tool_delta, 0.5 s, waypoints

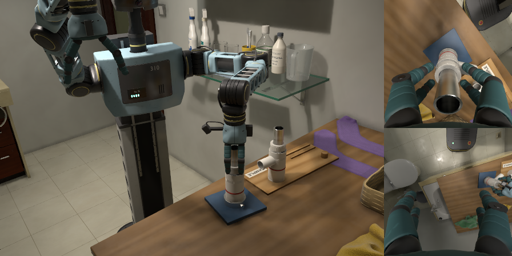R -240 213 775, 0 100 0, 93 0 36, 112, tips 19 -66 131, 19 66 131, -19 66 131, -19 -66 131. L 95 527 844, 0 100 -1, 13 1 99, 49, tips 19 33 131, 19 -33 131, -19 -34 131, -19 32 130. Base. Camera 680, -2 43 90, 100 6 0

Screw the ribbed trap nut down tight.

R500500500500500500500 L503508413499500499520t500511500i500490500m500490500r500510500 B500500500
